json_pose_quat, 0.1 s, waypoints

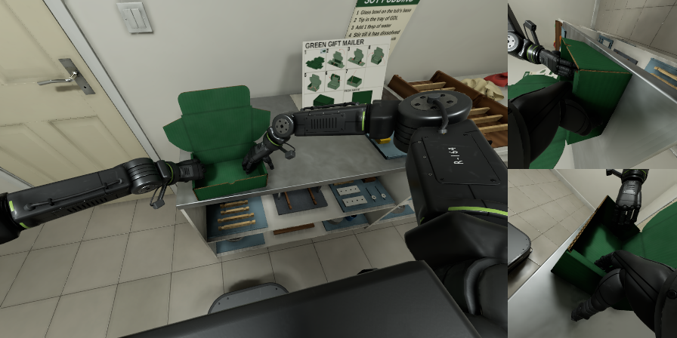R 513 -118 20, 0 -11 -99, 9 99 -11, 77, tips 13 -5 105, 18 85 105, 3 85 105, -10 84 102, -23 84 88. L 523 103 33, 59 5 -81, -4 100 3, 3, tips 15 -31 103, 20 -46 104, 3 -47 105, -10 -47 101, -23 -47 91. Base. Head -12 52. Camera 125 -14 533, 60 -13 -79, -21 -98 0
{"right": {"position": [0.513, -0.118, 0.020], "rotation": [0.005, 0.046, 0.997, -0.057], "gripper": 0.077, "thumb": [0.013, -0.005, 0.105], "index": [0.018, 0.085, 0.105], "middle": [0.003, 0.085, 0.105], "ring": [-0.010, 0.084, 0.102], "little": [-0.023, 0.084, 0.088]}, "left": {"position": [0.523, 0.103, 0.033], "rotation": [0.311, -0.012, 0.950, 0.021], "gripper": 0.003, "thumb": [0.015, -0.031, 0.103], "index": [0.020, -0.046, 0.104], "middle": [0.003, -0.047, 0.105], "ring": [-0.010, -0.047, 0.101], "little": [-0.023, -0.047, 0.091]}, "base": [0.000, 0.000, 0.000], "head": [-0.209, 0.906]}

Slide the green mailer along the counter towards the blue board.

{"right": {"position": [0.512, -0.123, 0.010], "rotation": [0.002, 0.047, 0.996, -0.076], "gripper": 0.075, "thumb": [0.013, -0.006, 0.105], "index": [0.017, 0.084, 0.105], "middle": [0.003, 0.079, 0.108]}, "left": {"position": [0.523, 0.103, 0.024], "rotation": [0.317, -0.007, 0.947, 0.045], "gripper": 0.000, "thumb": [0.017, -0.065, 0.082], "index": [0.017, -0.032, 0.097], "middle": [0.004, -0.036, 0.100], "ring": [-0.009, -0.043, 0.100], "little": [-0.022, -0.046, 0.091]}, "base": [0.000, 0.000, 0.001]}
